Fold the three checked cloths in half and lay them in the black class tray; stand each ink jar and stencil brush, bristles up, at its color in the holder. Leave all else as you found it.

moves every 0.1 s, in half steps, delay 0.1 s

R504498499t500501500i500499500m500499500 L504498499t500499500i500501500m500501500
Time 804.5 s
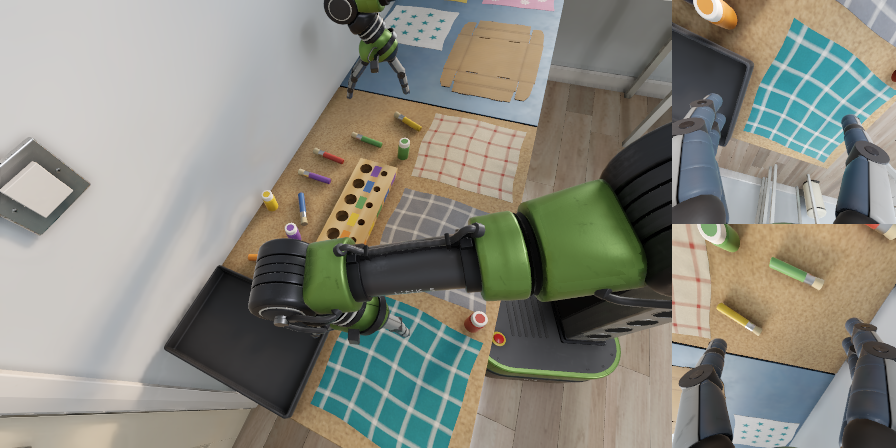C559 R517639433500600500400500509126t500425646i512574647m488574647e577554409 L498639280500600500600500491126t500575645i512426647m488426647e562551280

R504500499500502502500t500509500i500491500m500491500 L503500508498498502500t500491500i500509500m500509500
R504504499503506504500t500512500i500488500m500488500 L500502518497498506500t500488500i500512500m500512500
R506510499505512505500t500511500i500489500m500489500 L497508537495494511500t500489500i500511500m500511500
R506516501505518507500t500510499i500490499m500490499 L495512553494492513500t500489500i500511500m500511500
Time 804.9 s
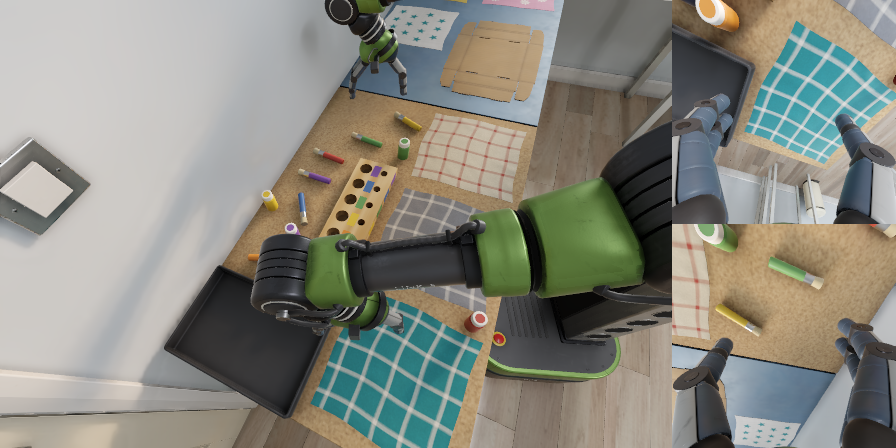C559 R517640433499600501401499512109t500436646i512562647m488562647e578555409 L498640283497600498600503493110t500564646i512437647m488437647e563553282

R508520501508524511500t500511500i500489500m500489500 L496516571492488517500t500489500i500511500m500511500
R510524503508530513500t500511500i500489500m500489500 L498520587491486521500t500489500i500511500m500511500
R512524500508536515500t500512500i500488500m500488500 L502520601491482523500t500489500i500511500m500511500
R514522500508540515500t500511500i500489500m500489500 L511520612491480525500t500489500i500511500m500511500
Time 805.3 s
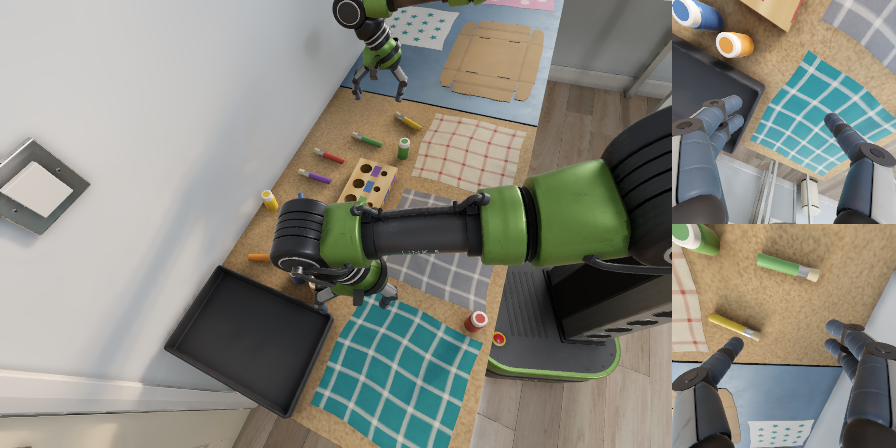C559 R517644433493600506404492525088t500447646i512552647m488552647e582558408 L496643295488599493599512499088t500553646i512448647m488448647e566555286

R518520500508544515500t500511500i500489500m500489500 L518520617493476525500t500489500i500511500m500511500
R520516499508544513500t500511500i500488500m500488500 L526520620496476527500t500489500i500511500m500511500
R524512497506546513500t500503500i500498500m500498500 L532516619499474524500t500498500i500501500m500501500
R525508495504546512500t500512498i500491499m500491499 L540512618503474522500t500492499i500506499m500506499
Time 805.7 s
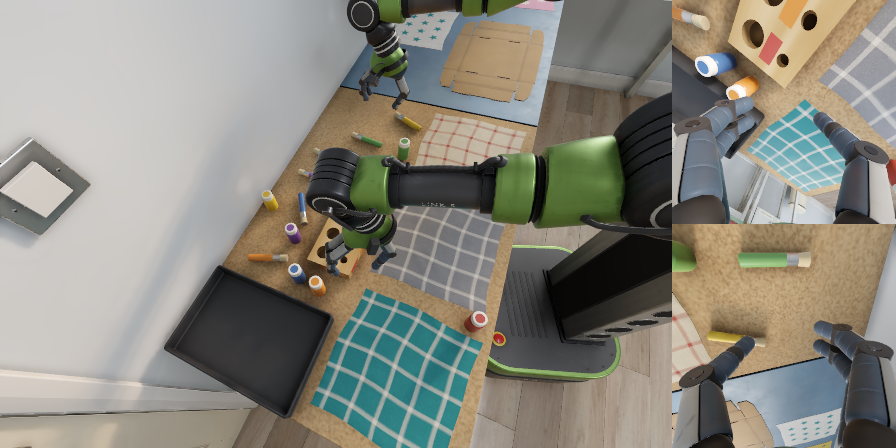C559 R520647434487598514416482551061t500460646i512538647m488538647e592566406 L499647318473595485595529514063t500540646i512461647m488461647e576561297

R529506492504546512500t500502500i500499500m500499500 L550508616507472519500t500496500i500504500m500504500
R531502492501546510500t500511498i500490499m500490499 L560504613508470517500t500495500
R533500489501546510500t500501500i500499500m500499500 L569502610510470515500t500495499i500504500m500504500
R535498487499546510500t500500501i500499500m500499500 L575500607510470513500t500485496i500511498m500511498
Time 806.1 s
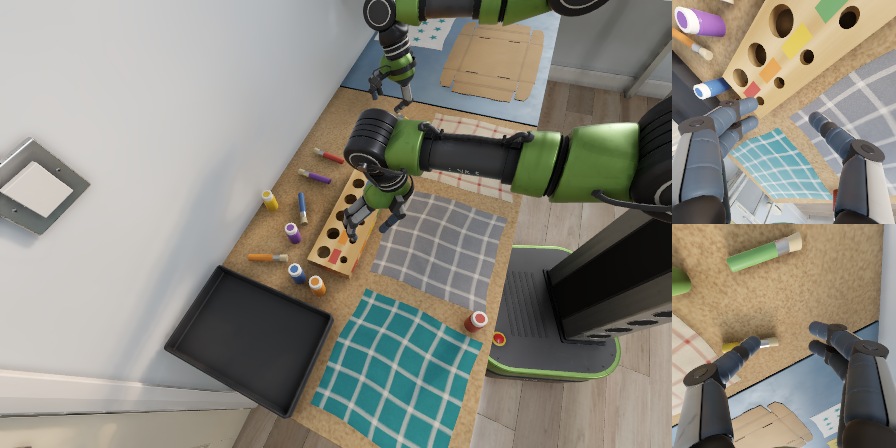C559 R525648433486597519435476572047t500468644i512532646m488532646e601571404 L508648338466593483587538531054t500535646i512464647m488464647e586566302

R536498483499546508500t500497501 L580500602512470511500t500495499i500504499m500504499
R538498481497546506500 L586498599511470509500t500503501i500499500m500499500
R538498481497546505500 L591498593513470504500
R539498479494544503500 L599498588514470502500
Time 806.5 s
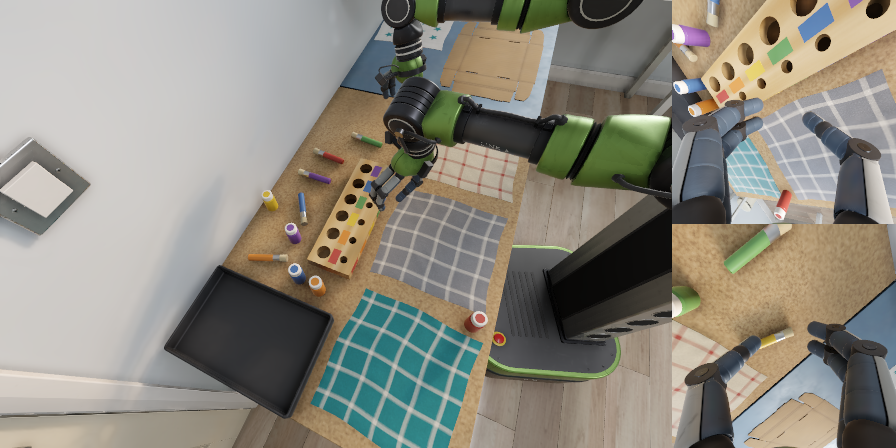C559 R531648430487597522458475587051t500465646i512534646m488534646e610576401 L522648355464592482578540548048t500533645i512467646m488467646e596570305

R539498477492544503500 L604500581516470500500
R541498476493544505500 L609500576518472498500
R541498474492542503500 L613500572517472494500
R541498472490542503500 L614498567517474492500
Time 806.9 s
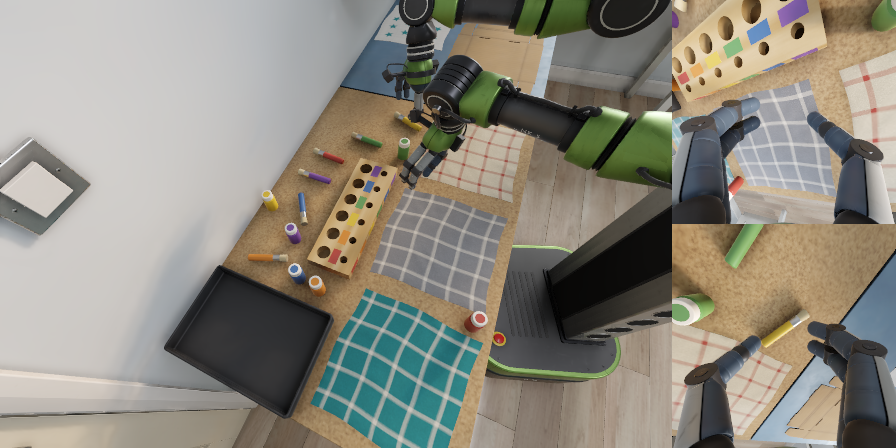C559 R538648427491597521483478596051t500465646i512534646m488534646e619578398 L541648370468593485568534565052t500535646i512466646m488466646e605574305

R540498470490540501500 L615498561517474490500
R540498468488540500500 L618498555516474488500
R538498467488538500500 L620498550516474486500
R538498465486538500500 L623498546516476484500
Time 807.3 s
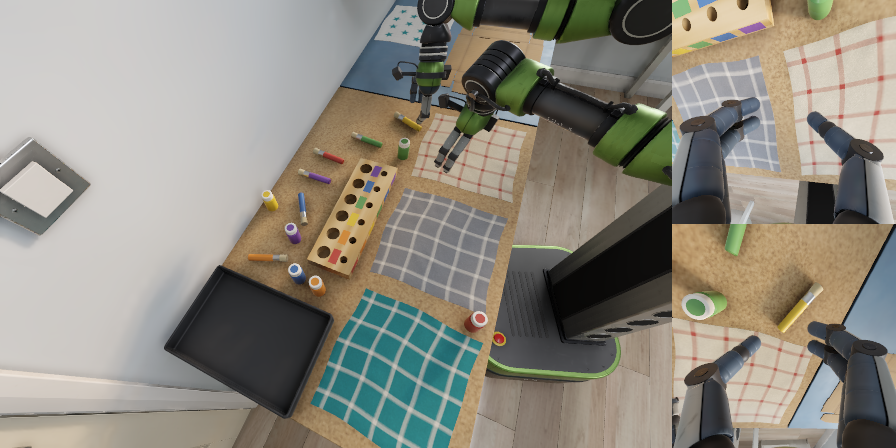C559 R545648421495599516507485599051t500465646i512534646m488534646e627580395 L561648380476597489559523578052t500535646i512466646m488466646e613576303

R538498465486536500500 L621498542516476482500
R536496465486534500500 L616496537515478480500
R532496467486532500500 L607496530513480480500
R528496470488528498500 L598496523512484482500
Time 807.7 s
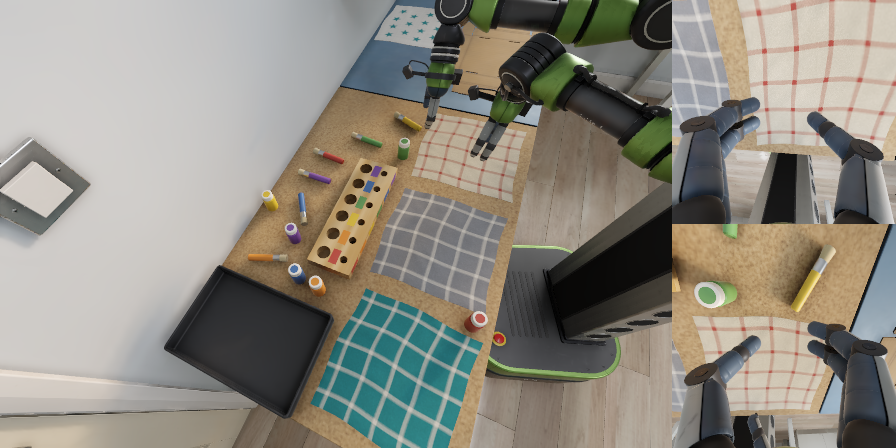C559 R551648415498600508527493596051t500465646i512534646m488534646e634581391 L581648387488599495549510586052t500535646i512466646m488466646e619578299

R523496475490522497500 L583496517508486483500
R519494477490518499500 L570496513506488485500
R516496482492514499500 L556496509506492487500
R512496486494512499500 L543498506505494491500
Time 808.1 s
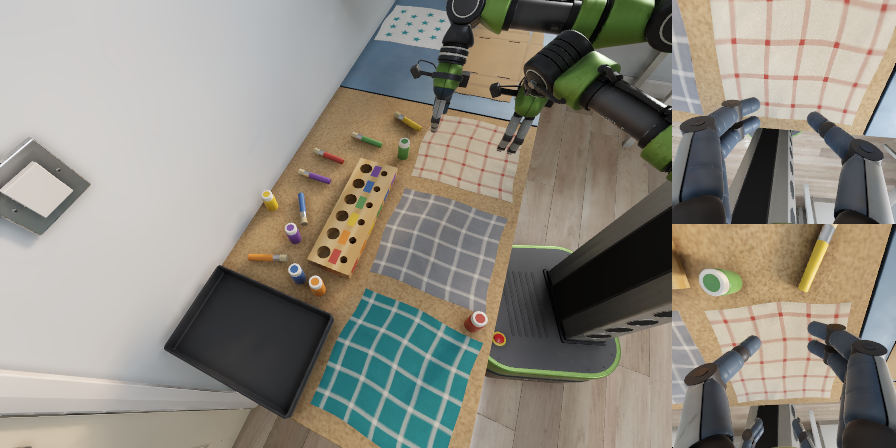C559 R554647412499600502538498593051t500465646i512534646m488534646e638581390 L593647390496600498544503590052t500535646i512466646m488466646e622579297

R509498491 L529498502503496494500
R505498493498504500500
L506498499
hold
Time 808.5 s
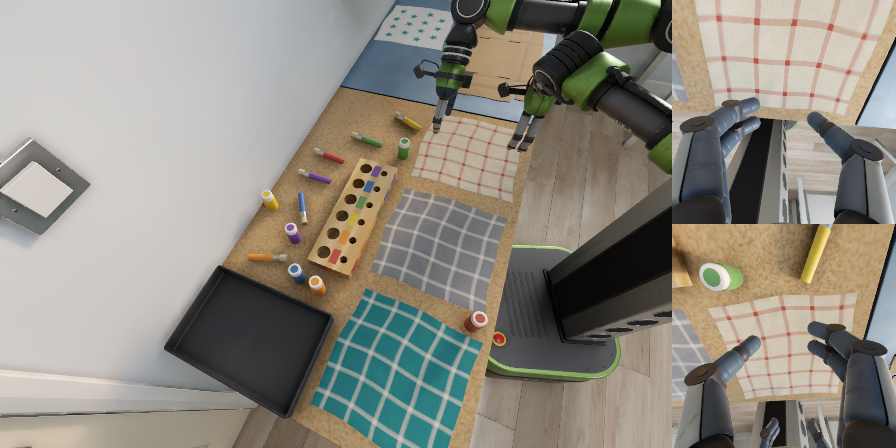C559 R555647410500600500542500591051t500465646i512534646m488534646e640581389 L598647391500600500542500591052t500535646i512466646m488466646e623579296

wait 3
R504498497 L504498497
L503498495
R503498495
hold
hold
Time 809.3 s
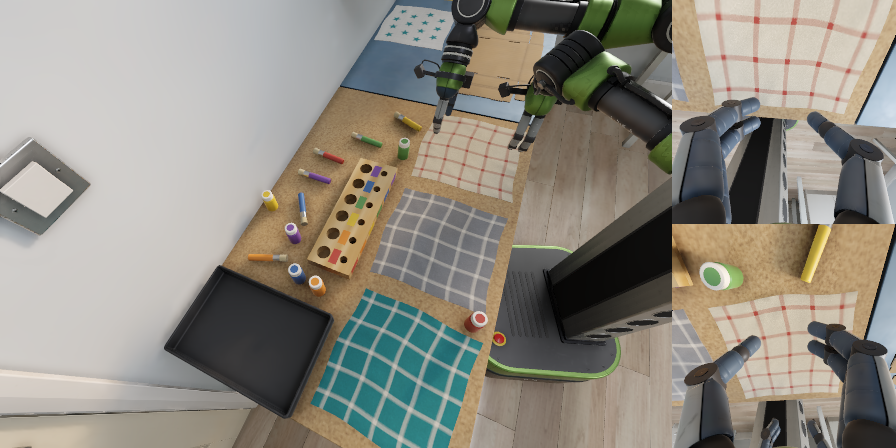C559 R555647410500600500542500591051t500465646i512534646m488534646e640581389 L598647391500600500542500591052t500535646i512466646m488466646e623579296

hold
R502510500 L502510500
R502522500 L500522500
R500536500 L500536498
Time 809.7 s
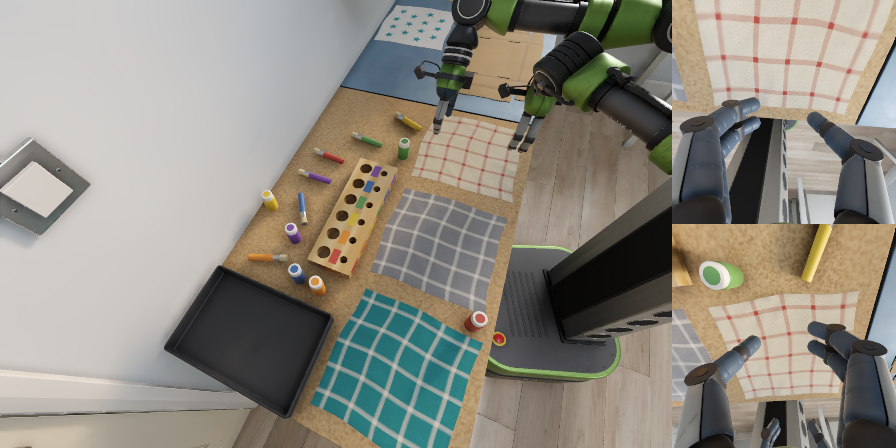C559 R555649410500600500542500591051t500465646i512534646m488534646e640581389 L598649391500600500542500591052t500535646i512466646m488466646e623579296

R500544498 L500546498
R500548498 L500550498
R500550498 L500552500
R500550498 L498552500
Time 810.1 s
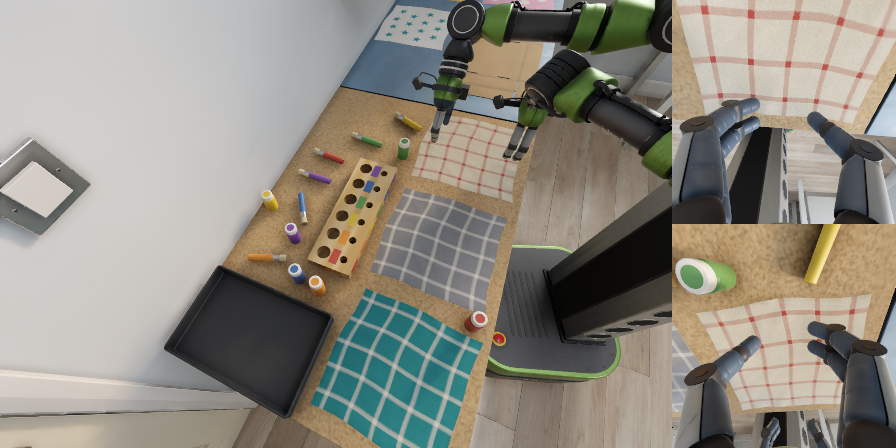C559 R555656410500600500542500591051t500465646i512534646m488534646e639581389 L598656391500600500542500591052t500535646i512466646m488466646e623579297

R500548498 L500550498
R500542498 L500542498
R500532498 L500532498
R502518498 L500518498
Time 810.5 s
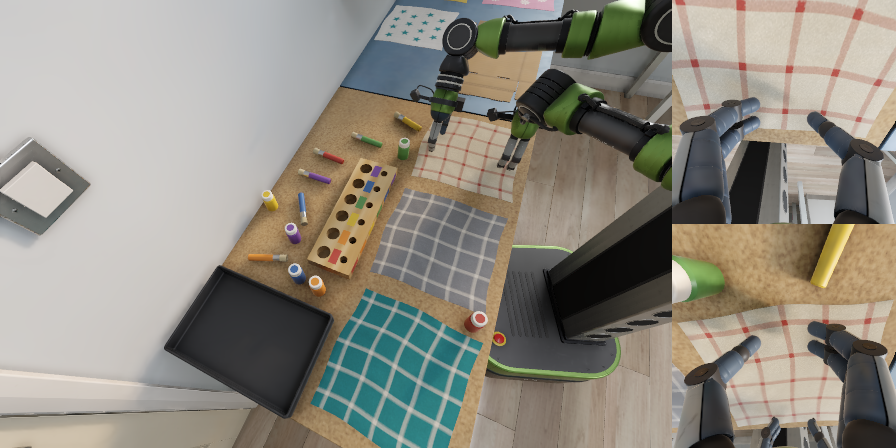C559 R555664410500600500542500591051t500465646i512534646m488534646e636581390 L597664391500600500542500591052t500535646i512466646m488466646e621578300

hold
L502502498500500502500
hold
hold
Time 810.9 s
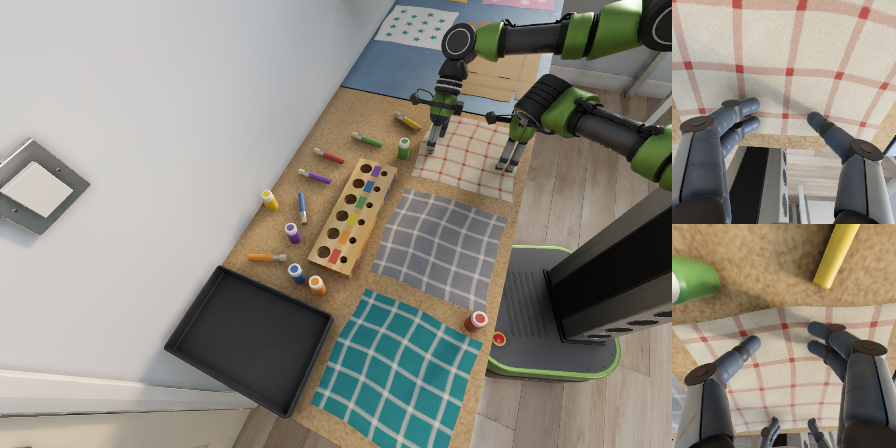C559 R555666410500600500542500591051t500465646i512534646m488534646e636581391 L597666391500600500542500591052t500535646i512466646m488466646e621578301

hold
R500502500 L502502498
R500504500 L502504498
R500506500 L502506500
L502508498
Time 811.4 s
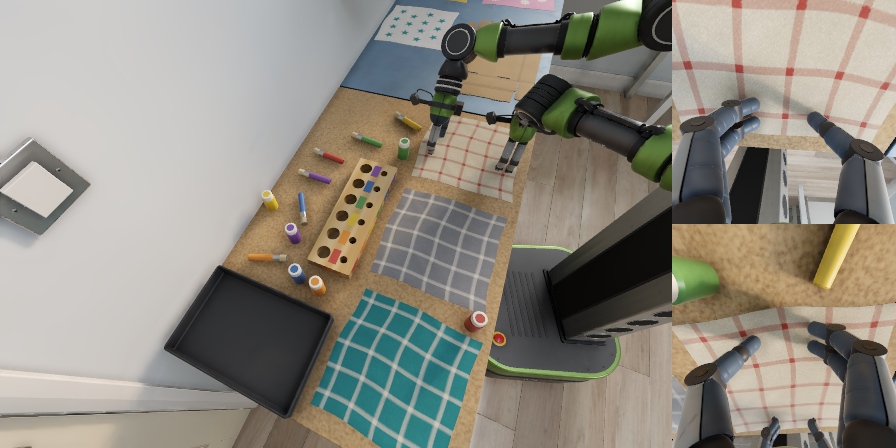C559 R555666410500600500542500591051t500465646i512534646m488534646e635581391 L597666391499600500542500591052t500535646i512466646m488466646e621578301

R500506498
Lt500501500m500501501
Li500501501
R502506500
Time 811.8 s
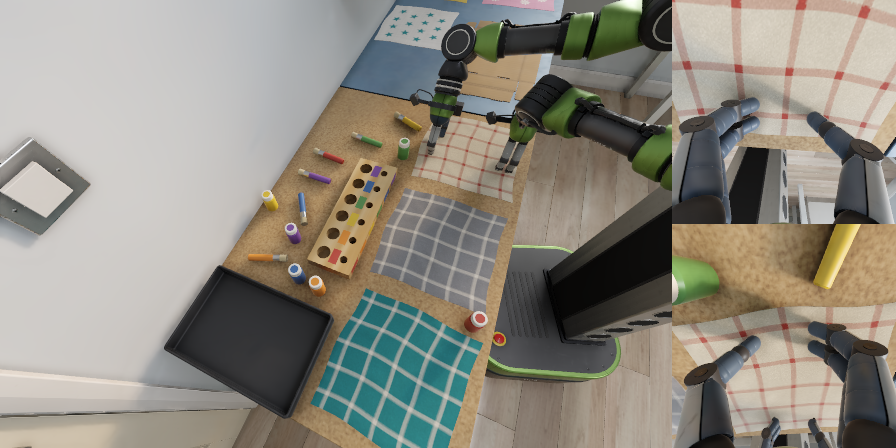C559 R555666410500600500542500591052t500465645i512534646m488534646e635581391 L597666391499600500542500591052t500534645i512465646m488465646e621578302

Rm500500501
Rt500499500i500500501 Lt500501500
Rt500505500i500495500m500495500 L502506498t500495500i500505500m500505500
R500504500
L502504498i500505500
Rt500505500i500495500m500495500 Lt500495500i500505500
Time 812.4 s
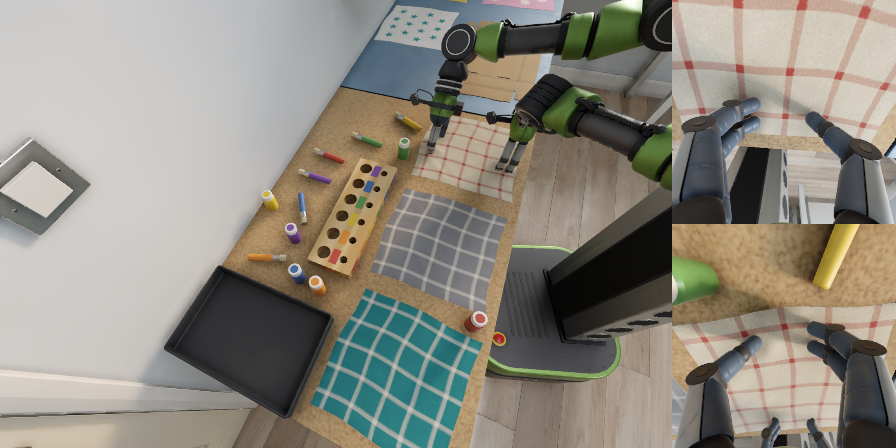C559 R555666410500600500542500591048t500468646i512533646m488533646e635581391 L597666391499600499542501591048t500532645i512467647m488466647e621578302

Rt500505500 Lt500495500m500505500
Rt500505500i500500501m500500501 L502504500t500495500i500501500m500501500
R502504498t500505500 Lt500495500
Rt500505500 Lt500495500
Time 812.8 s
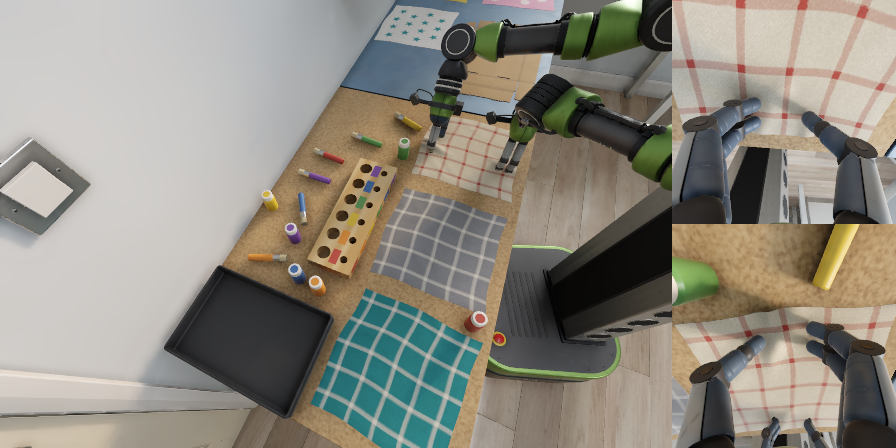C559 R555666410500600500542500591044t500471646i512532647m488533647e635581391 L597666391499600499542501591044t500528645i512467647m488467647e621578301

Rt500505500 Lt500495500i500501500m500501500
Rt500505500 Lt500495500i500501500m500501500
Rt500505500 Lt500495500
Rt500505500 Lt500494500i500501500m500501500
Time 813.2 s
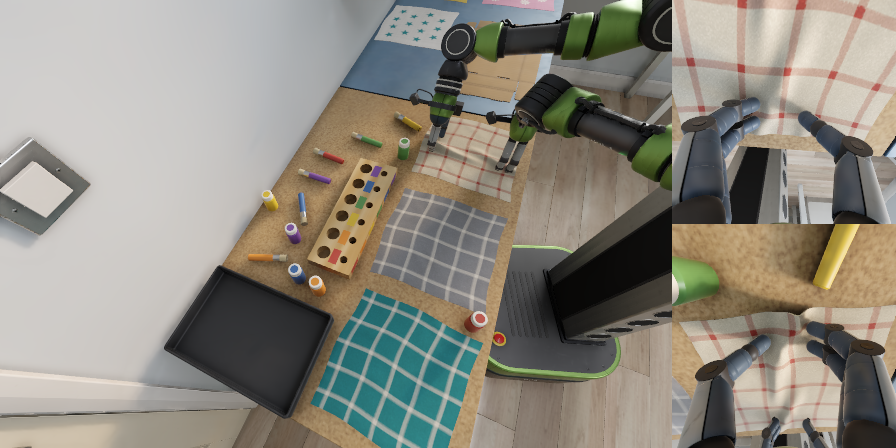C559 R555666410500600501542499591038t500477646i512533647m488533647e635581391 L597666391499600500542501591041t500524646i512466647m488466647e621578302

Rt500506500 Lt500494500
Rt500506500 Lt500494500
Rt500506500 Lt500493499
Rt500506500 Lt500493499
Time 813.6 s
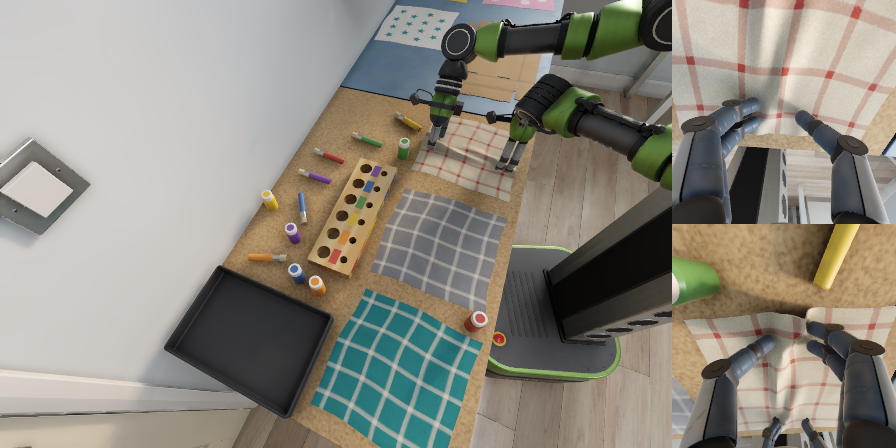C559 R555666410500600500542500591033t500482646i512533647m488533647e635581391 L597666392500600500542500591037t500520646i512466647m488466647e621578302

Rt500507500 L501506494500500500500t500493499
Rt500507499i500499499m500500499 Lt500494500
Rt500508499 Lt500495500m500499500
Rt500508498 L502504498t500495500
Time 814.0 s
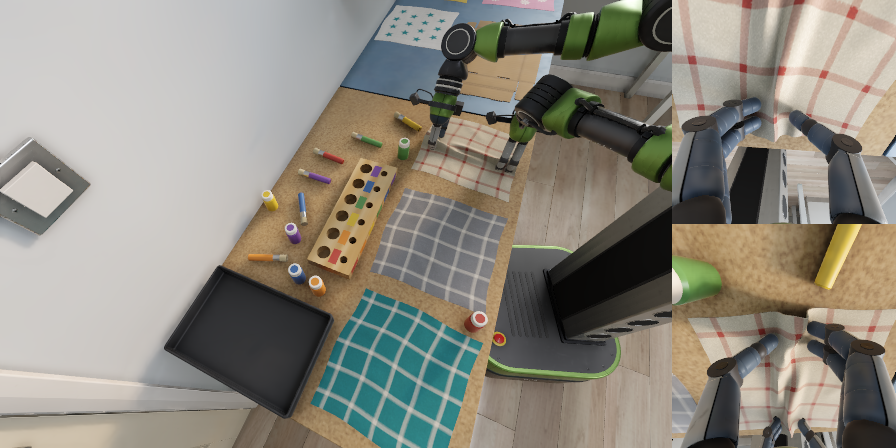C559 R555666410500600500542500591031t500485647i512533647m488533647e635581391 L597666391499600500542500591030t500514646i512467647m488467646e621578301

Rt500508499 Lt500494499
Rt500507499 Lt500493499
Rt500507499 Lt500494499
Rt500508499 Lt500495500
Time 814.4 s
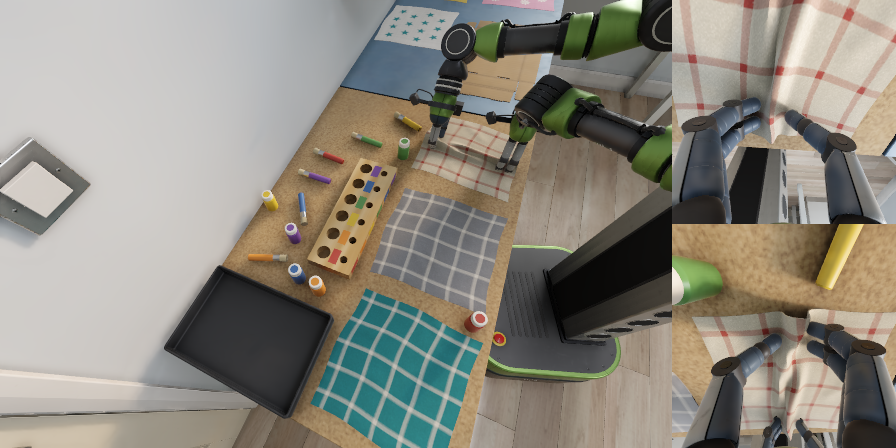C559 R554666410499600499542501591026t500489647i512532646m488533646e635581391 L597666391499600500542500591025t500508645i512467647m488467646e621578301

Lt500495500
Rt500507499
Rt500507497i500496500m500496500 Lt500496498i500504500m500503500
Rt500516491i500488498m500488498 Lt500487492i500513497m500512498
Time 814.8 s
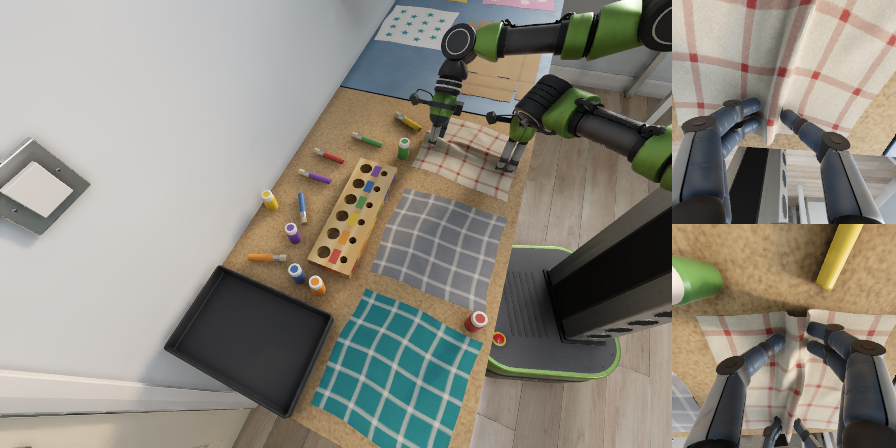C559 R554666410499600499542501591021t500494646i512532646m488533646e635581391 L597666391499600500542500591020t500504645i512467647m488467646e621578301

Rt500524485i500480495m500480495 Lt500479487i500521495m500520496
Rt500522486i500479495m500479495 Lt500480486i500522494m500521495
Rt500514491i500483495 Lt500486492i500515496m500517496
Rt500510494m500488497 Lt500488493i500513496m500514496
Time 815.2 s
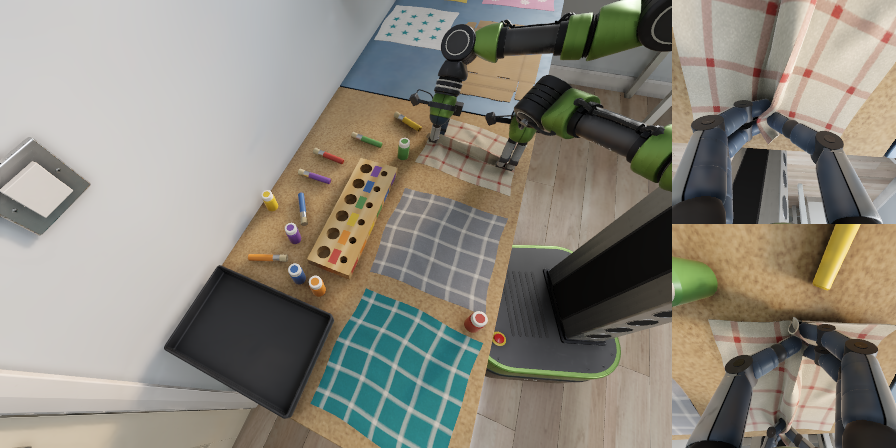C559 R555667411500600500542500591000t500510637i512522644m488521644e635581391 L597667391500600500542500591000t500491637i512479644m488478644e621578301

Rt500511494i500485496m500487496 Lt500489494
Lt500488493i500514496m500514496
Ri500485496 Li500515496
R502496498i500484495 L502496498m500515496
R502490498m500486495 L502490498i500516495
R502478498 L502480498m500516495
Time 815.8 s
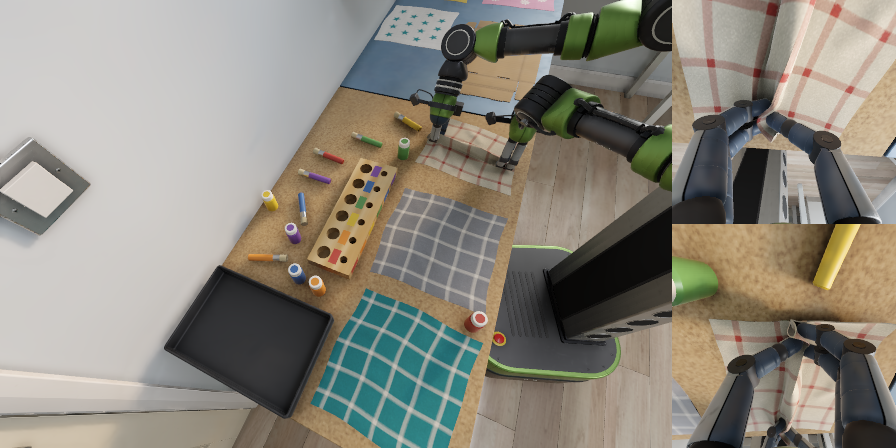C559 R555666410500600500542500591000t500511638i512522645m488521645e635581391 L597666391500600500542500591000t500490639i512478645m488478645e621578301

R500468498i500484495 L502468498
R502456498 L502458498
R502448498m500485495 L502448498
R502442498 L502442498
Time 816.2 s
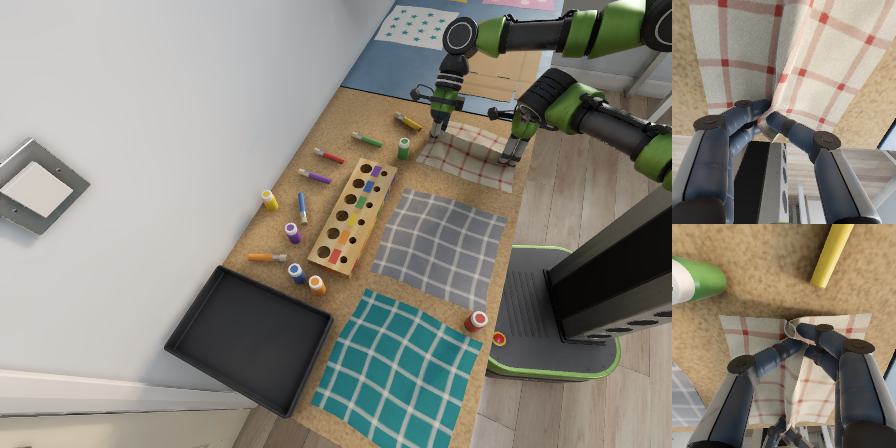C559 R555661410500600500542500591000t500511638i512521645m488521645e637581390 L597661391500600500542500591000t500490639i512479645m488479645e622579299

R502440500 L502440498
R500438500 L502438498
R502438500 L502438500
R502438498 L502438498
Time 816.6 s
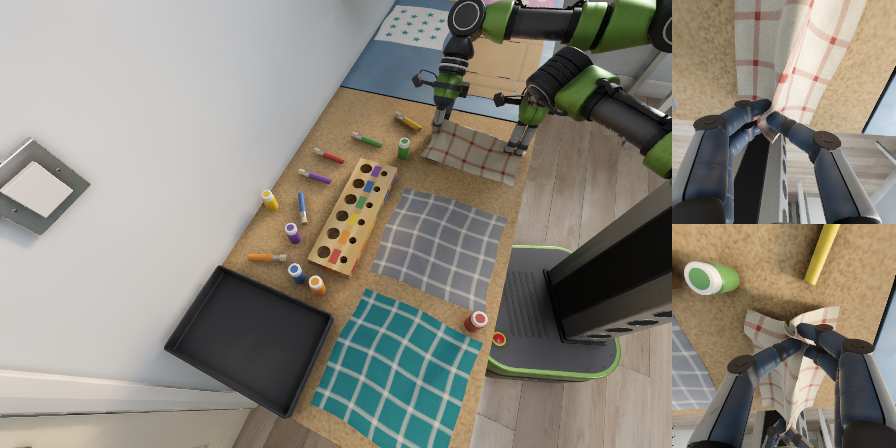C559 R555650410500600500542500591000t500511638i512521645m488520645e639581389 L597651391499600500542500591000t500490639i512479645m488479645e623579296

R502438498 L502440498
R499438496 L501440496
R499440494 L501440494
R496440488502500502500 L498438488500500502500
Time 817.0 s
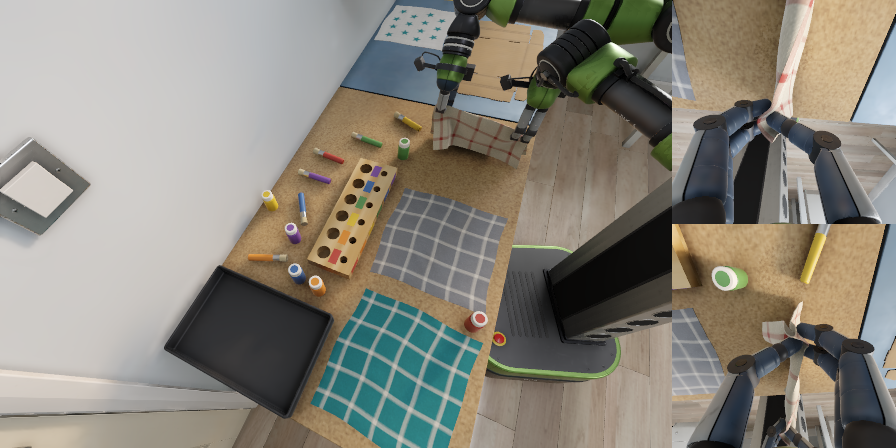C559 R555641410500600500542500591000t500511638i512521645m488520645e640581389 L597641391499600500542500591000t500490639i512479645m488479645e624579295

R494438485503500504500 L494438483503500506500
R491438477503500508500 L489440477503500508500
R488440473503500508500 L488442473503500508500
R486446472503500508500 L488446469503500508500
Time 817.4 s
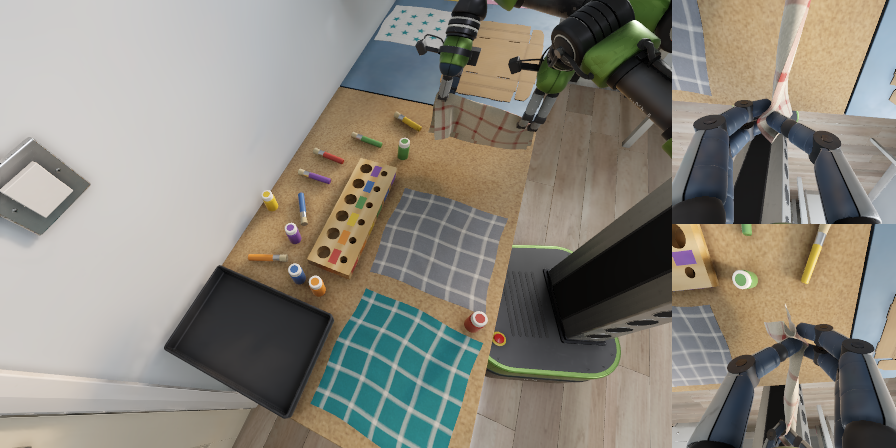C559 R553630408497600502542500591000t500511638i512521645m488520645e641581388 L596630388496600502542500591000t500490639i512479645m488479645e625580292

R484452470503500508500 L486452470503500508500
R482456468503500510500 L482456468503500508500
R479460466503500510500 L477460467503500510500
R475462465505500509500 L473462465503500510500
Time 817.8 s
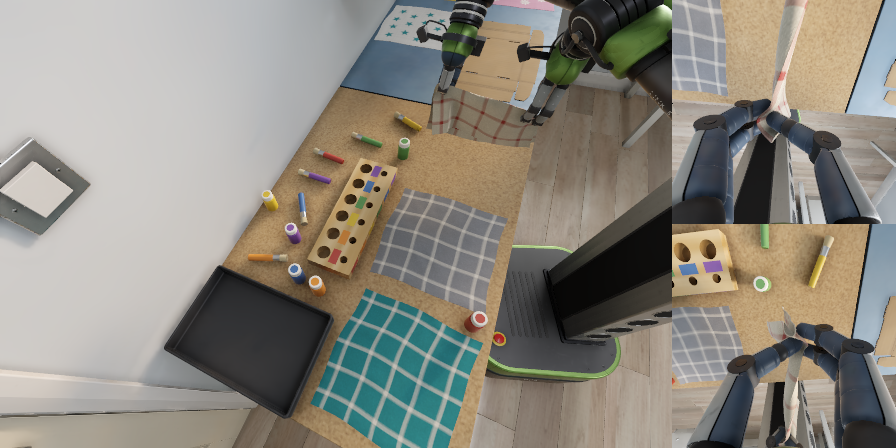C559 R550621403492600504542500591000t500511638i512521645m488520645e642581388 L593621383492600504542500591000t500490639i512479645m488479645e626581288

R471464462505500509500 L471466462503500510500
R469468462505500509500 L469468462505500509500
R469472462503500510500 L469472462505500509500
R471478466503500510500 L471478466503500510500
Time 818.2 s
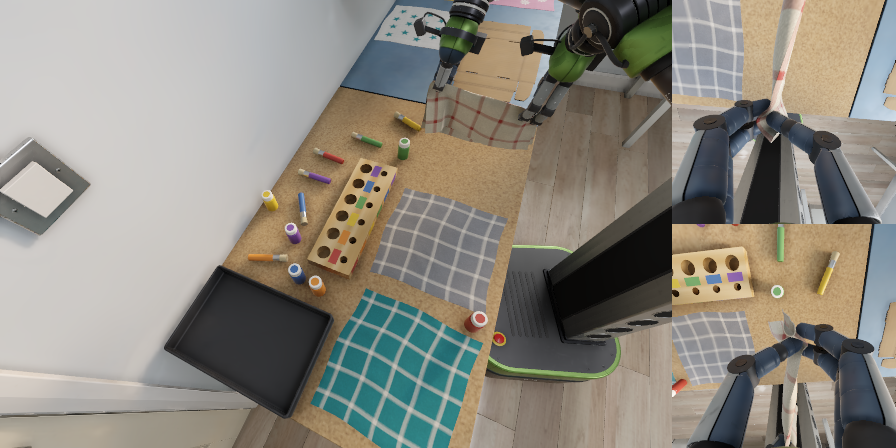C559 R545616397487599506542499591000t500511638i512521645m488520645e641581388 L588616378487599506542500591000t500490639i512479645m488479645e627581285

R476482469503500510500 L476484469503500510500
R481486476 L481488476
R485490482501500506500 L485492482501500506500i500516495
R490494487 L492494489
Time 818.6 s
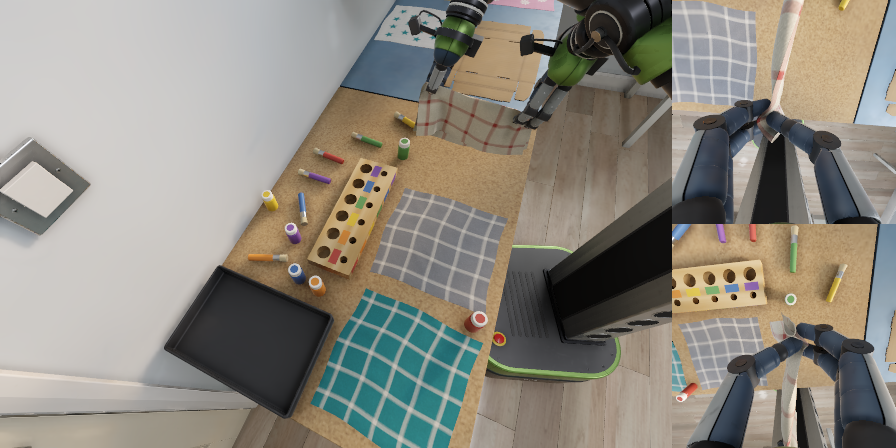C559 R540613392482598508542500591000t500511638i512521645m488520645e639581389 L582613372482598509542500591000t500490639i512479645m488479645e629581281

L497496492
L499498496
Li500516494
hold
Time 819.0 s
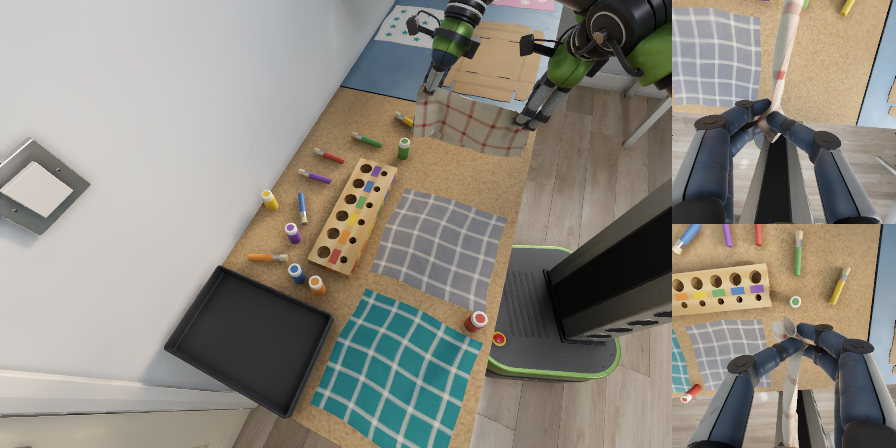C559 R539612391481598508542500591000t500511638i512521645m488520645e639581389 L581612371481598509542500591000t500490639i512479645m488479645e629581280

hold
B501501500
B504507503
B511516509
B519527515
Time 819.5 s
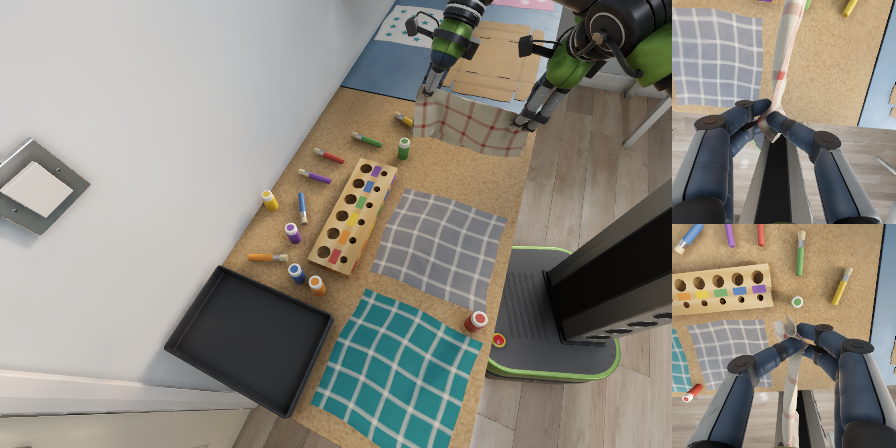C559 R537612387481598508541501591000t500511638i512521645m488520645e636581386 L579612369480598508541501591000t500490639i512479645m488479645e628581277

B525537520
B529545523
B532550526
R502498498502500500500 L502500498502500500500 B534552527
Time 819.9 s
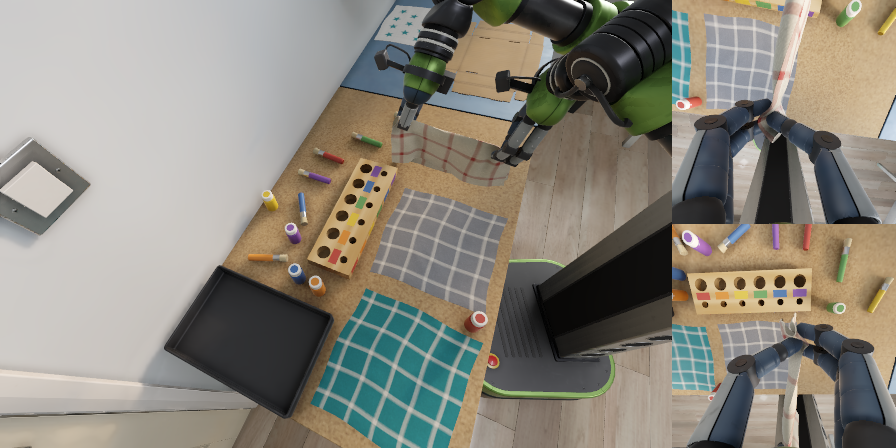C559 R521612364480598507536500593000t500511638i512521645m488520645e624581372 L565612348480598507535500594000t500490639i512479645m488479645e621581263

B533551527
Ri500484495 B531547526
R505498503 B527541523
L505498503 B523534518
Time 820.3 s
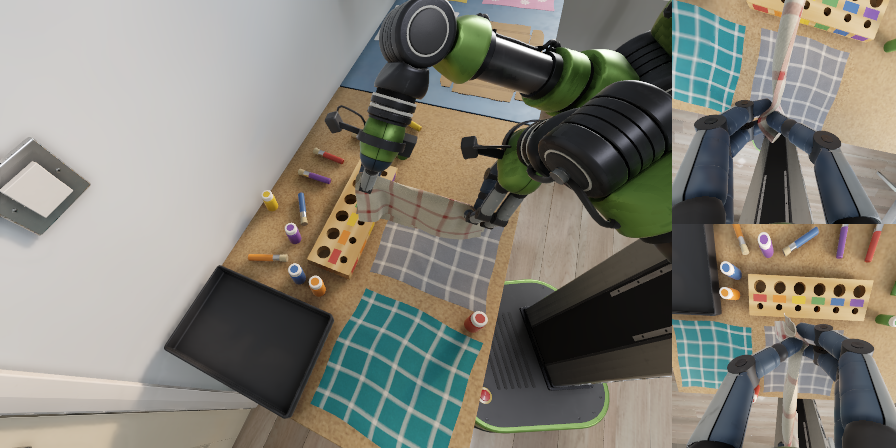C559 R503612332480598506528499596000t500511638i512521645m488520645e604581348 L548612319480598506528499596000t500490639i512479645m488479645e610581239

B517525513
Ri500484494 B510515508
hold
hold
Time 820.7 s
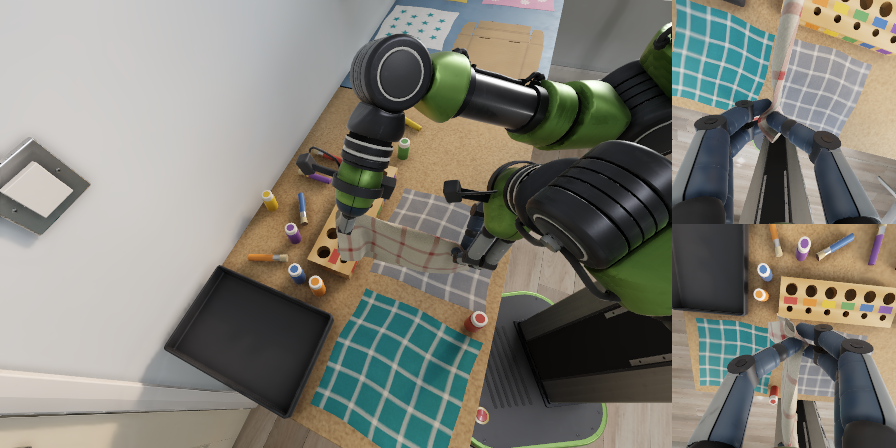C559 R496612317480598506524499597000t500511638i512521645m488520645e595581335 L541612306480598506524499597000t500490639i512479645m488479645e606581227

hold
hold
hold
hold
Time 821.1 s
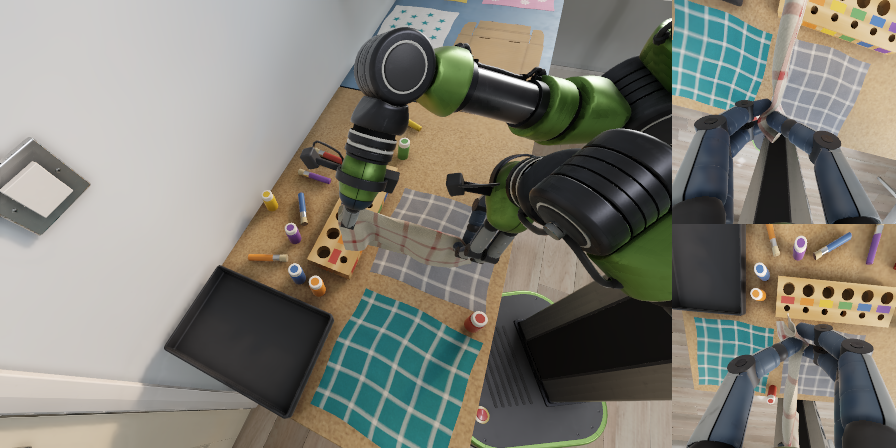C559 R497612319480598505525500597000t500511638i512521645m488520645e595581335 L542612308479598505524500597000t500490639i512479645m488479645e606581227

hold
hold
hold
hold
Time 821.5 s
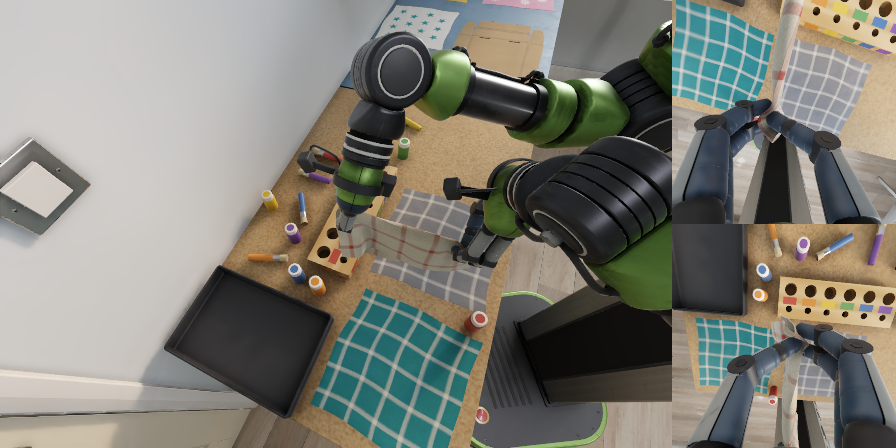C559 R496612318480598505524500597000t500511638i512521645m488520645e595581335 L541612307479598505524500597000t500490639i512479645m488479645e606581227

hold
hold
hold
hold
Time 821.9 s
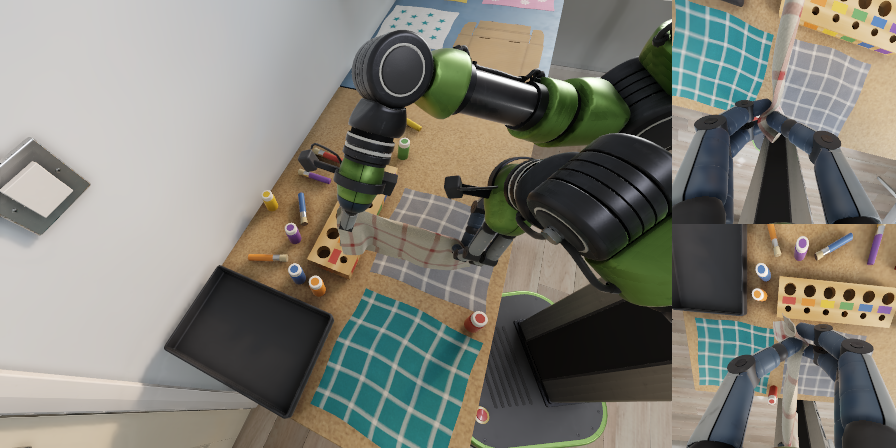C559 R496612318480598505524500597000t500511638i512521645m488520645e595581335 L541612307479598505524500597000t500490639i512479645m488479645e606581227

hold
hold
hold
R493498495 L493498495
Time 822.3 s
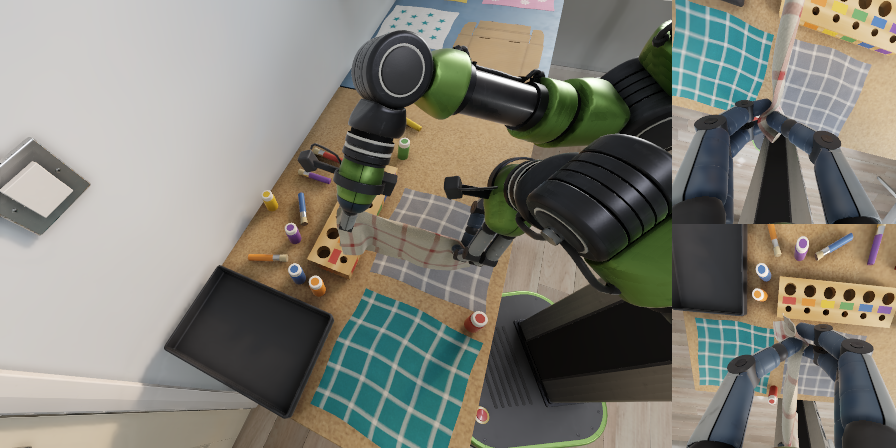C559 R496612318480598505524500597000t500511638i512521645m488520645e595581335 L541612307479598505524500597000t500490639i512479645m488479645e606581227

R482496488500502502500 L482498488500502502500
R465494481498506502500 L467496480500506502500
R450494474497508505500 L454494474498508502500
R437494468497508505500 L439494466499508504500
